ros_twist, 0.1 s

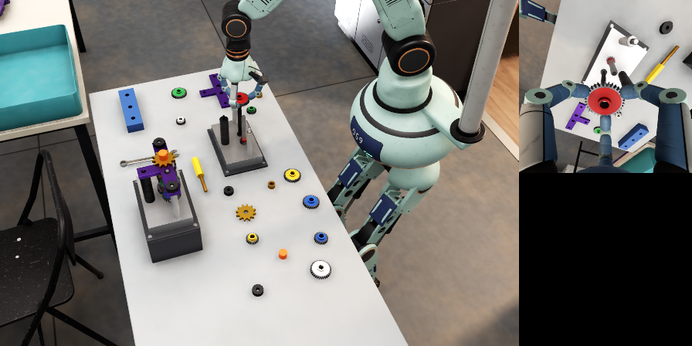R 387 -177 173, 0 1 -100, 98 -20 0, 48, tips 0 -33 137, 27 15 135, -27 16 135. Base. Camera 899 843 1147, -33 -58 -75, -87 49 1

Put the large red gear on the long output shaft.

twist: {linear: {x: -0.003, y: -0.002, z: -0.006}, angular: {x: 0.00, y: 0.00, z: 0.00}}
gripper: {position: 0.033}
thumb: {thumb_x: 0.000, thumb_y: 0.000, thumb_z: 0.000}
index: {index_x: 0.003, index_y: 0.011, index_z: 0.008}
middle: {middle_x: 0.000, middle_y: 0.000, middle_z: 0.000}
cmd_vel: {linear: {x: 0.000, y: 0.000}, angular: {z: 0.00}}
